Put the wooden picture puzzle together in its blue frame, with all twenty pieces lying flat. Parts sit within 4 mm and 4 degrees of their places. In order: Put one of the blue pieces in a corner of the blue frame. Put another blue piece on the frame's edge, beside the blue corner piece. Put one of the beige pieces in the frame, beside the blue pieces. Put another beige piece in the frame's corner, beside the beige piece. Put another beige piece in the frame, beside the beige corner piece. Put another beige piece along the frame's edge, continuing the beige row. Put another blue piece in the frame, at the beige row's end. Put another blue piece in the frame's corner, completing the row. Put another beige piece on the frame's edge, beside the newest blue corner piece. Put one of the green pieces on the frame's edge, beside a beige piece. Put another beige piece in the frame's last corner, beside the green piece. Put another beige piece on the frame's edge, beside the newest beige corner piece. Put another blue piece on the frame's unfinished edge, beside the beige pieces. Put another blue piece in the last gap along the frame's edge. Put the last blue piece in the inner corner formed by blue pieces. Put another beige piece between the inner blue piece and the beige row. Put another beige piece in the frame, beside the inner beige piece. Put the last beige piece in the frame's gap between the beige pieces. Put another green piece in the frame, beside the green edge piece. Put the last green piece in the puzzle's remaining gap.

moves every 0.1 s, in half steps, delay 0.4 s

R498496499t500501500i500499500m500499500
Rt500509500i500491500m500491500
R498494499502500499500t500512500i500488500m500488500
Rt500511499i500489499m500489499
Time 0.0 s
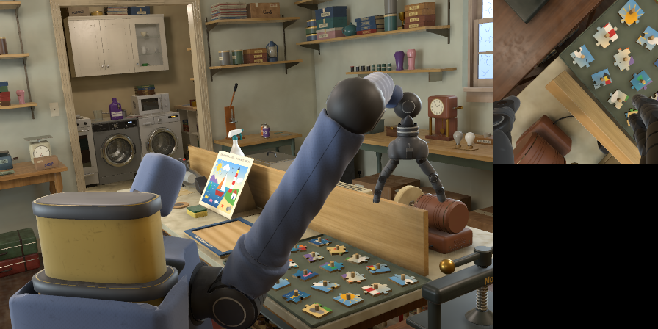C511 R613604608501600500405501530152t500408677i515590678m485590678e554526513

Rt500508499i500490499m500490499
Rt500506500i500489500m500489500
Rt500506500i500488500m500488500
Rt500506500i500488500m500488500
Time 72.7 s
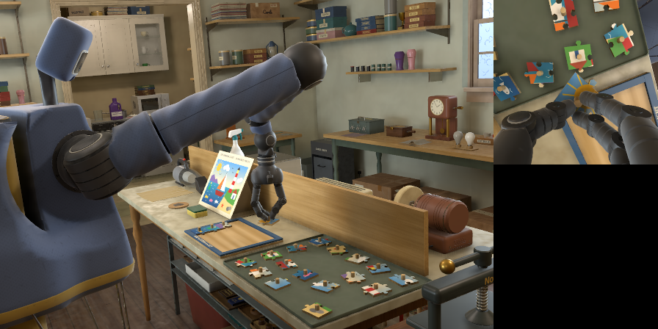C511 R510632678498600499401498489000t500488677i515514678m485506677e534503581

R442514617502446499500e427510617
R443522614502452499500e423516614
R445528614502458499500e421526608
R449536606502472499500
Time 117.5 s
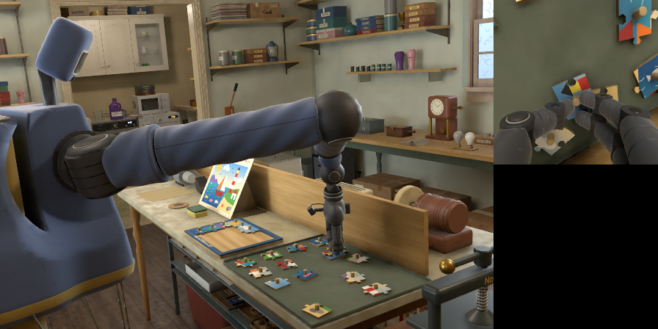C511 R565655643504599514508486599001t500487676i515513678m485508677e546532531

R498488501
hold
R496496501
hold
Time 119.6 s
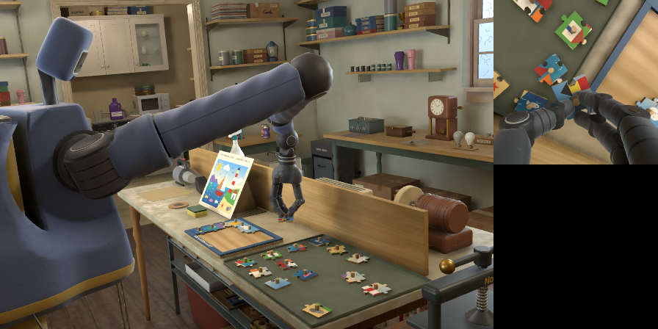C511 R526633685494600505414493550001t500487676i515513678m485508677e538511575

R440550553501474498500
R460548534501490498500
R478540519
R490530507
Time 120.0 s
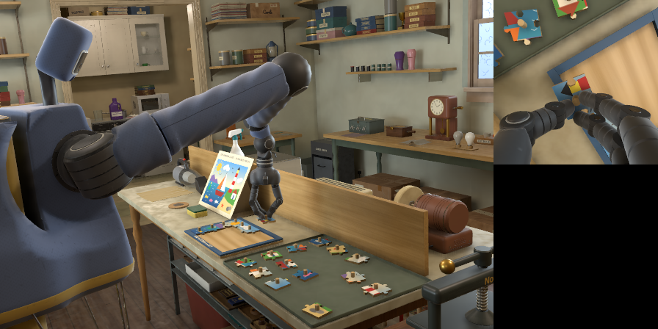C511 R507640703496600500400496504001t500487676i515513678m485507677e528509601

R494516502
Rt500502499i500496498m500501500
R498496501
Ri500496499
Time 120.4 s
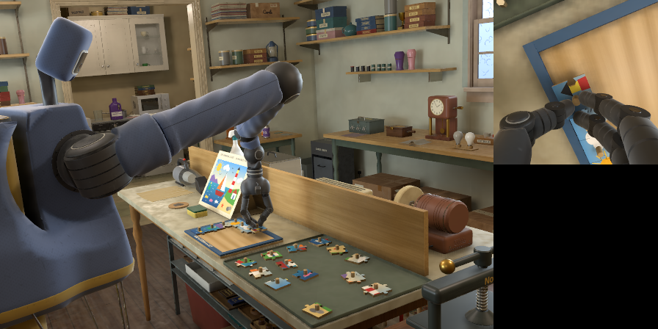C511 R500650710497600500400497496001t500487676i515513678m485507677e523515614

hold
R498498501499500498500
R501498502
R503498503501500496500
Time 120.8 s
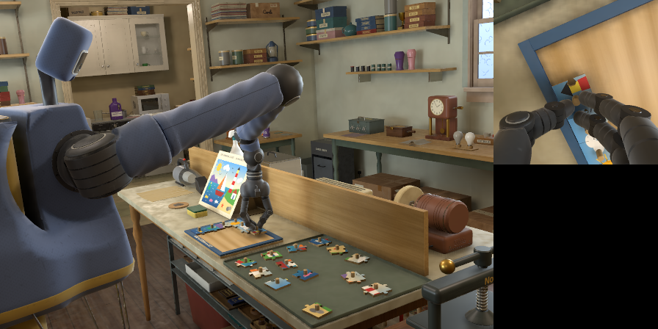C511 R500652710497600500400497496001t500487676i515513678m485508677e523517614

R502500501
R498502501
R498502501
R498502501
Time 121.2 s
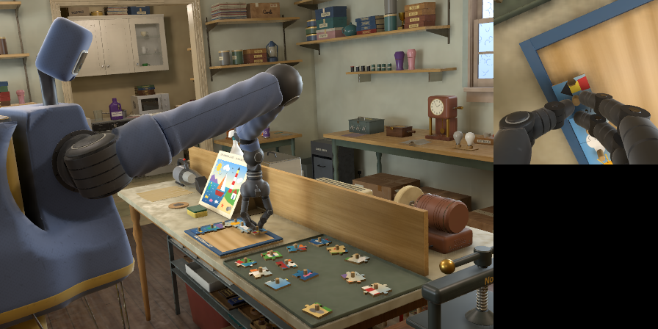C511 R500652711498600500400498496001t500487676i515513679m485508677e523517615

R498502499
R496502499
R496502501
R498504501
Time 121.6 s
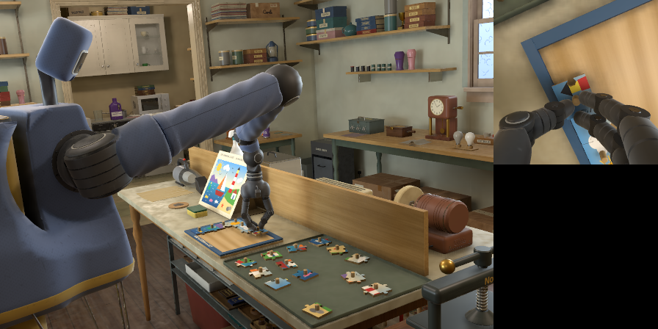C511 R501653711499600500400499496001t500487676i515513679m485508677e523517615

R498506501
R498506501
R498504501
hold
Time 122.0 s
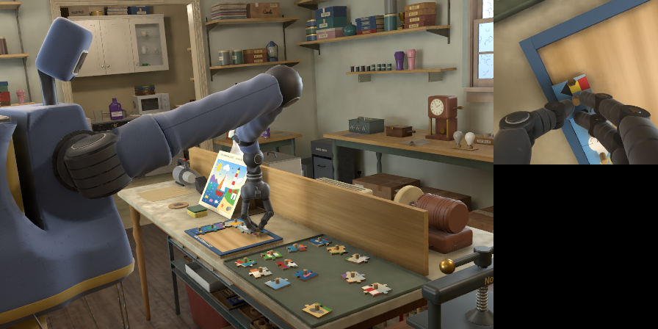C511 R501654711499600500400499496001t500487676i515513679m485508677e523518615

hold
hold
hold
hold
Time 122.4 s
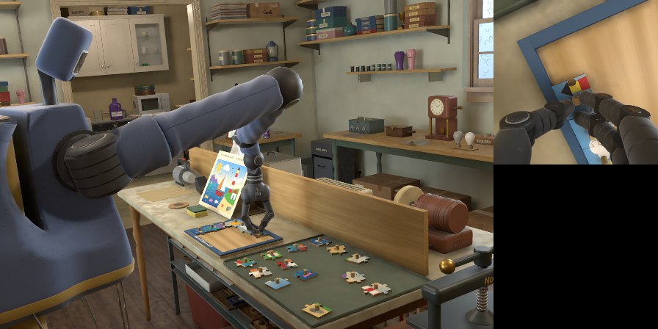C511 R501655711499600500400499496001t500487676i515513679m485508677e523519616

R498500501
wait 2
R498502501
hold
R498504501t500501500i500499500
Rt500499500i500501500m500501500
Rt500497500i500502500m500503500
R498502499t500496500i500504500m500504500
R498498499t500494500i500505500m500505500
R498490499t500492501i500506501m500507501
R497472497t500493501i500505500m500506501
R499454490500502500500t500497501i500501500m500505501e500470485
R502440464500508500500t500500501
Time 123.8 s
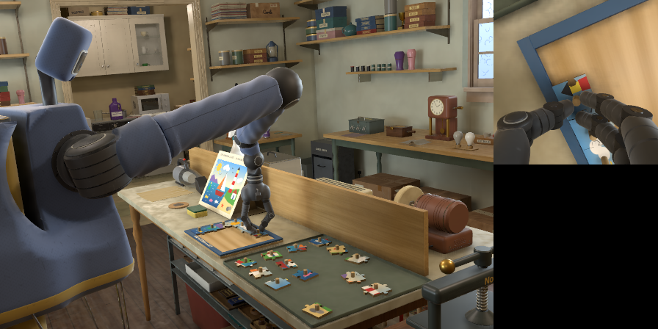C511 R501655711499600500400499496005t500485676i515515678m485511677e523519616

R506430434500516500500t500501500
R510436405500526500500i500499500
R513448386498536501500e540474393
R514466375498544501500e539486389
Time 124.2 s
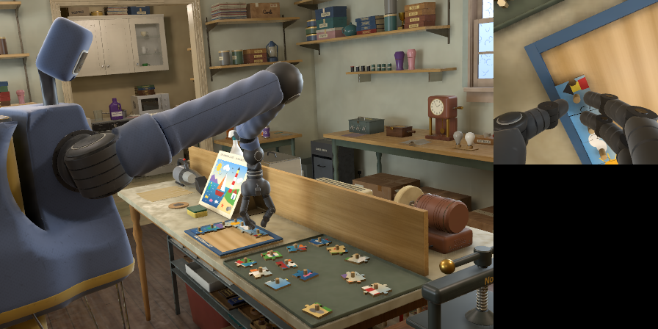C511 R501649709499600501400499497018t500478677i515520678m485518678e523515614

R515478373498550501500e539498383
R515488371496554501500e538508379
R516492368496558501500e532512374
R515494365498560501500e526514368
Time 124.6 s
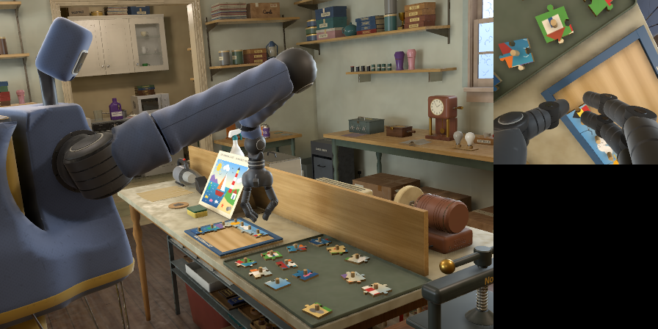C511 R504636687500600502402499520017t500479677i515519678m485518678e531507593

R515496365498558501500e519516365
R514498367496556501500e514518367
R514502369496554501500e507522365
R512512369498550501500e500530363
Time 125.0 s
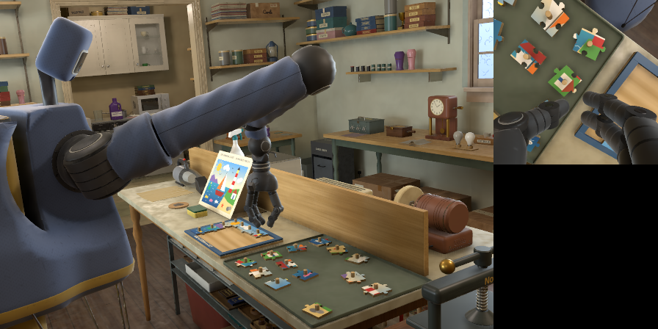C511 R508634658500600502419499558017t500479677i515519678m485518678e538507565

R510522370498544501500e494540364
R511532380496536501500e491542376
R510540397498526501500e487546391
R506546421498514501500e489546420
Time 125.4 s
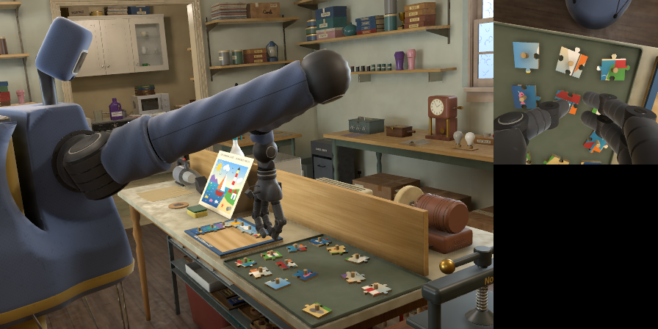C511 R511634629500600502450498586017t500479677i515519678m485518678e541510535

R505548444e493542448
R500540471
R499530488
R499514496
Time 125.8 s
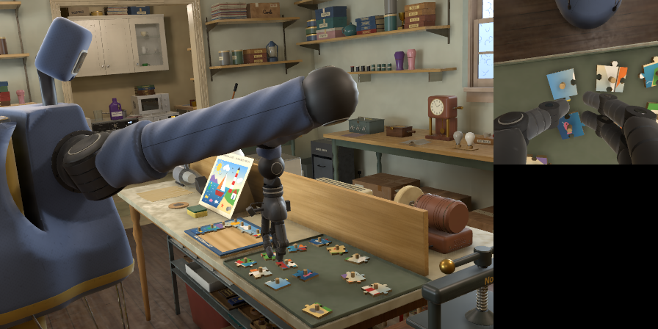C511 R514642604500600502472498596017t500479677i515519678m485518678e539519507

hold
hold
hold
hold
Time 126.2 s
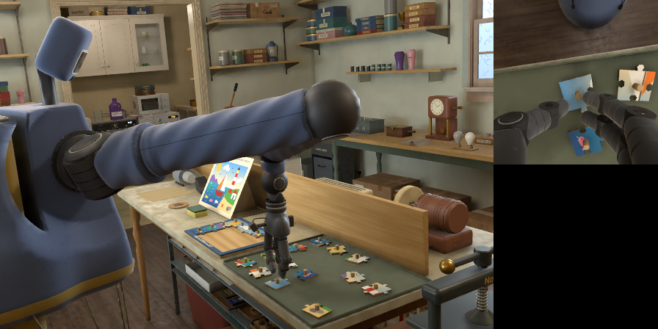C511 R515651598499600501472499596017t500479677i515519678m485518678e539525500

hold
R495500504
R493504506
R495504506
R499506502
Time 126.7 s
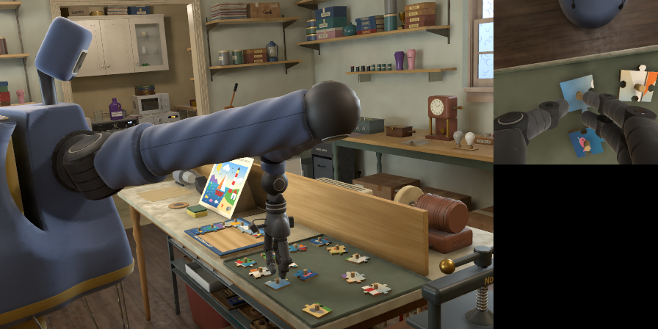C511 R515651597500600501472499596017t500479677i515519678m485518678e539526500

R498512501
R496516499
R496516501
R498512501
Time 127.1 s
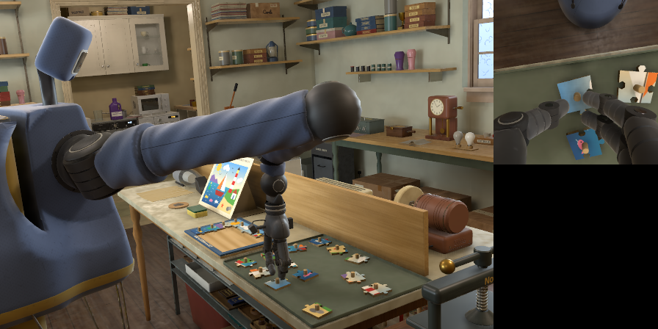C511 R514652598500600501472499596017t500479677i515519678m485518678e539526502

R498508501
R498504501t500504500i500496500m500496500
Rt500505500i500495500
Ri500495500m500495500
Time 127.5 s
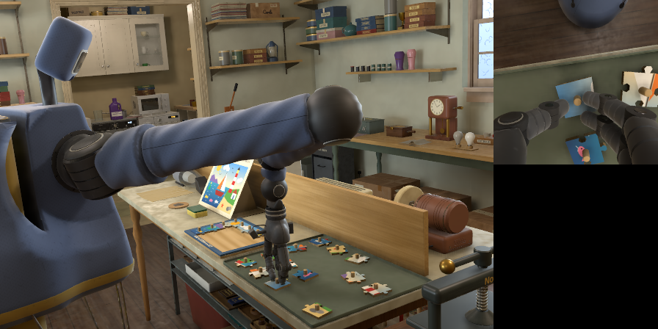C511 R514656598500600501472499596017t500479677i515519678m485518678e540528503

Rt500505500i500499500m500495500
Rt500505500m500495500
Rt500505500m500495500
Rt500505500m500495500
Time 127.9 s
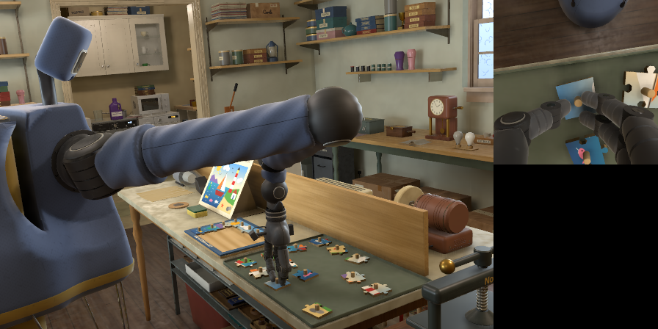C511 R514657598500600500472499596011t500482677i515516678m485515678e540529503

Rt500505500
Rt500502499i500496499m500499499
Rt500503498i500494498m500499499
Rm500499499
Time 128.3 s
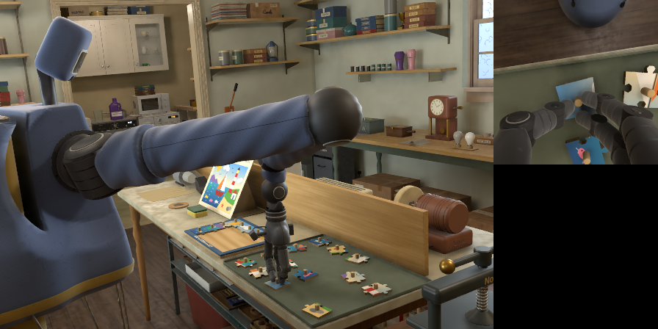C511 R514657598500600500472499596003t500487677i515516679m485510678e540529503

R496496501t500504498i500493498m500498499
R496490499
R498480499e495490489
R498474501
R496472501
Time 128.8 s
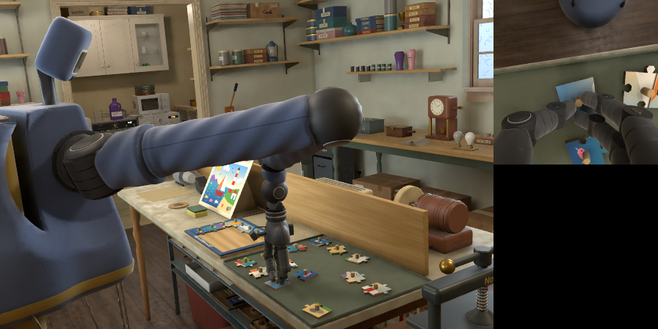C511 R514657598500600501472499596000t500489676i515516678m485507677e540529503

R496476501
R498482501
R498488501
hold
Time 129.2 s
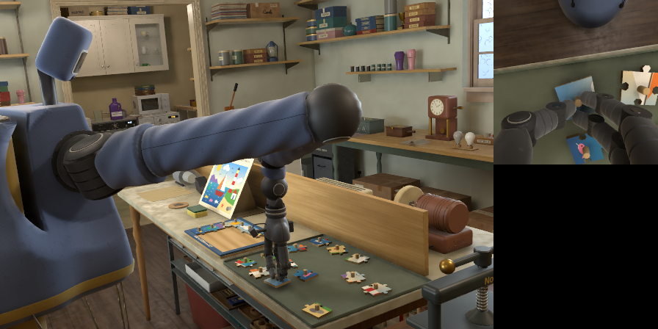C511 R514654598500600501472499596000t500489676i515515678m485506676e540527502

hold
hold
hold
hold
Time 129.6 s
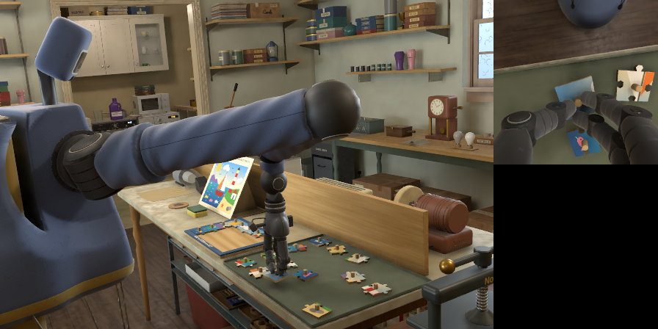C511 R514650598500600501472499596000t500489676i515515678m485506676e539525501

R496496499
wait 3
R498478507
R497460518500498500500
R496444543500488500500e501464533
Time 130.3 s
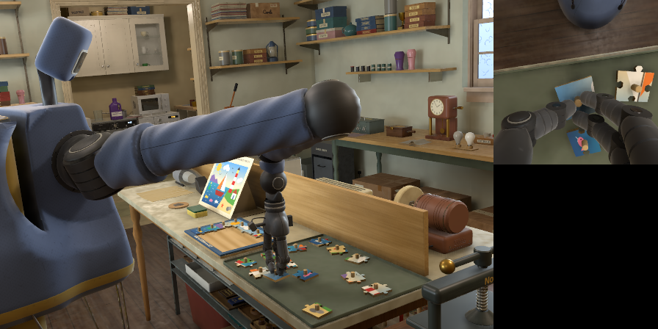C511 R514650598500600501472499596000t500489676i515515678m485506676e539525501

R496438572499476498500e506452565
R494446602499462498500e511452597
R493460621500452500500e511460618
R489474628501442502500e507468627
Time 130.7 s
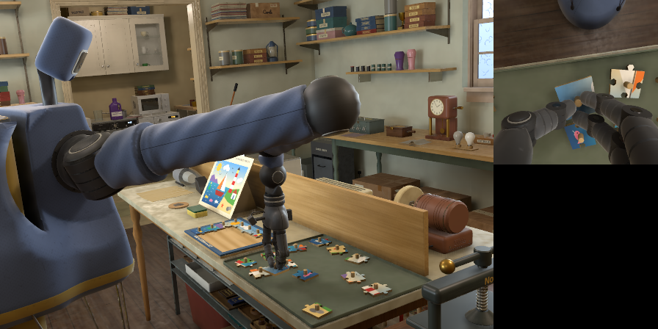C511 R514645601500600501471499596000t500489676i515515678m485506676e539523502

R487486629500436500500e505480626
R488492632502434499500e499484627
R488496632502432499500e494488624
R487500629502434499500e488494624
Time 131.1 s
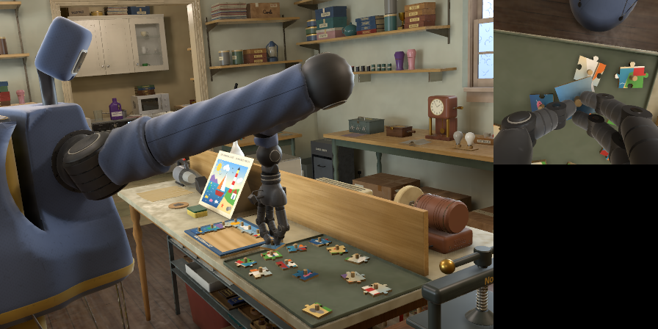C511 R513634624500600500443499582000t500489676i515515678m485506676e541512523

R487506629502436499500e483498621
R487514629502440501500e478504619
R488522624504446501500e475512615
R489534613504456499500
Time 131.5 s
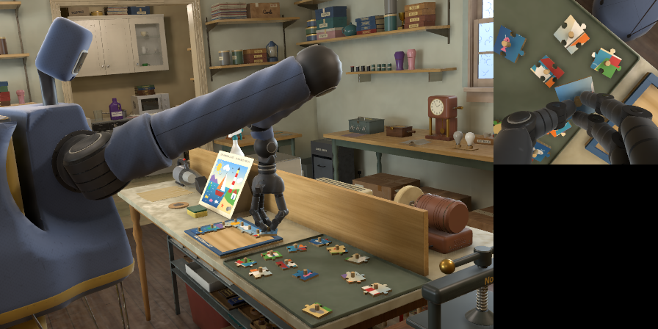C511 R511633653499600500410499543000t500489676i515515678m485506676e540507554

R491542600504466499500
R494550574502482499500
R497548549502494499500
R499542525
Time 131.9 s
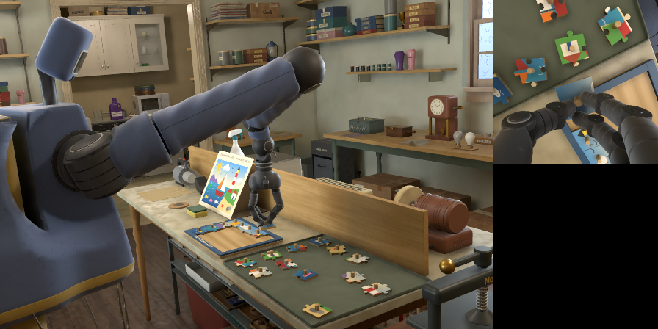C511 R509638682498600500400498500000t500489676i515515678m485506676e535507582

R498530509e500524515
R498516501e501510504
hold
R498496501501500498500
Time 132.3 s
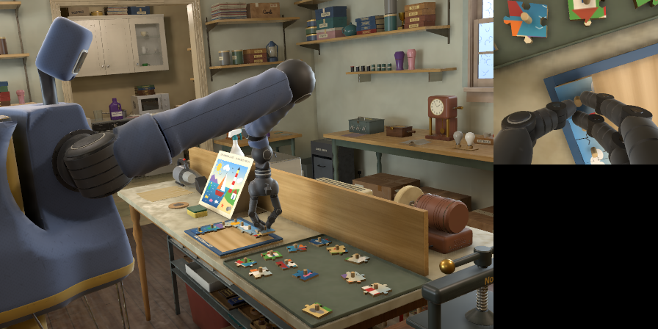C511 R508649697497600499401497487000t500489676i515515678m485506676e530514600

hold
hold
hold
hold
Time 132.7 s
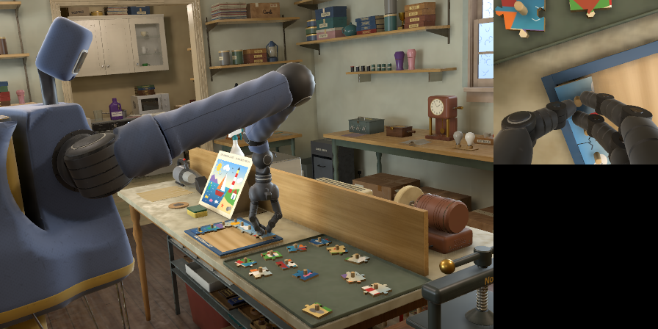C511 R508652697498600500401498488000t500489676i515515678m485506676e530516602

R498498499
hold
hold
R498498501
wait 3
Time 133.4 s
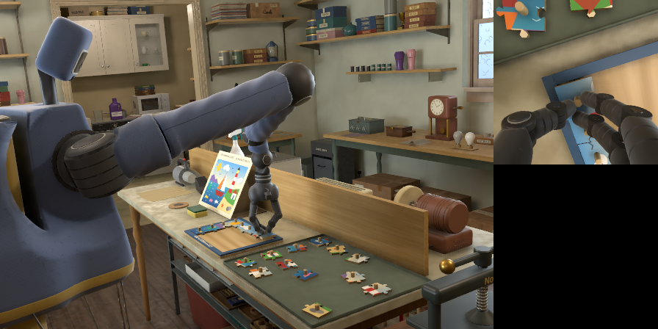C511 R508652697498600500401499488000t500489676i515515678m485506676e530516602

R498500499500502500500
R498502499
R498502501
R496502501
R496502501
R498504501
R498504501
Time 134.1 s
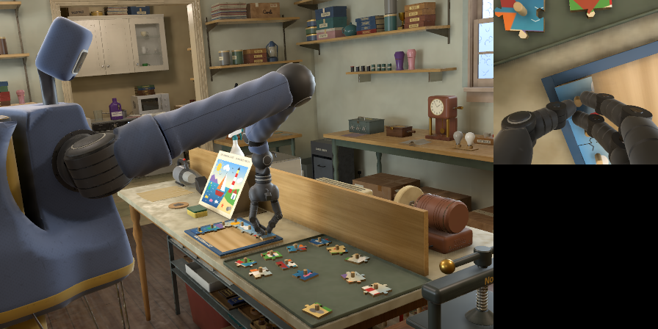C511 R508653697498600500401498488000t500489676i515515678m485506676e530517601

R498504499
R498506499
hold
R496500501
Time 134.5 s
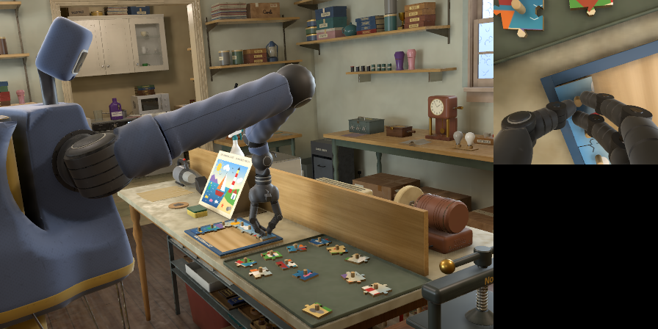C511 R508654697498600500401498488000t500489676i515515678m485506676e530517602

hold
hold
R498502501
R498504501t500503499i500495498
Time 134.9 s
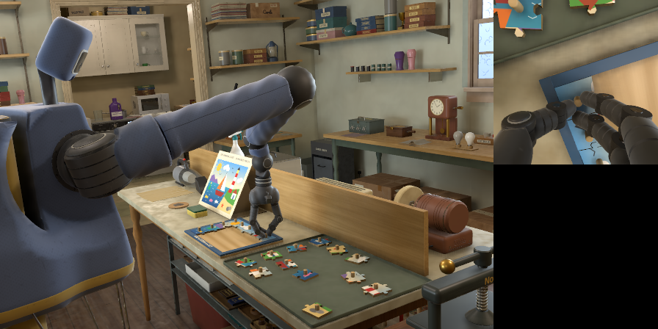C511 R508655697498600500401498489000t500489676i515515678m485506676e530518602

Rt500501500i500498500
R498506501t500499500i500501500m500501500
Rt500497500i500502500m500503500
R498504499t500496500i500504500m500504500
R498498499t500494500i500505500m500505500
R498490499t500490501i500508501m500509501
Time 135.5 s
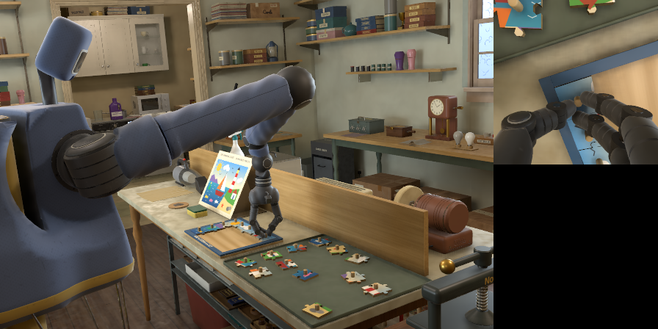C511 R508655697498600500401498488000t500489676i515515678m485506676e530519602

R499474498t500490501m500509501
R505456494t500496501i500501500m500507501
R521440479499508498500i500497500
R543430463500516500500m500502501e510460447
